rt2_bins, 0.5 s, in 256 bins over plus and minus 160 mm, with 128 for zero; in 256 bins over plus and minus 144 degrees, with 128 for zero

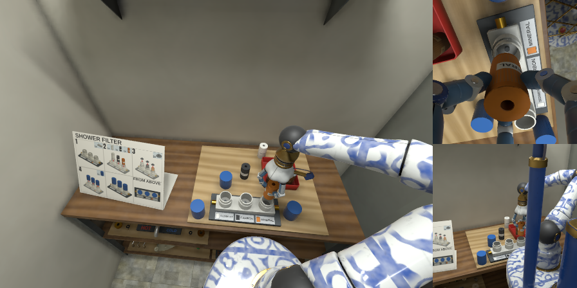R 397 -21 202, 1 1 -100, -70 71 0, 33, tips 0 -23 146, 22 13 146, -22 13 146. Base. Head 5 47. Camera 19 157 821, 68 5 -73, 8 -100 0

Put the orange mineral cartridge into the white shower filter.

0 126 128 118 128 128 128 221 128 123 131 133 131 132 123 132 132 128 128 128 128 128
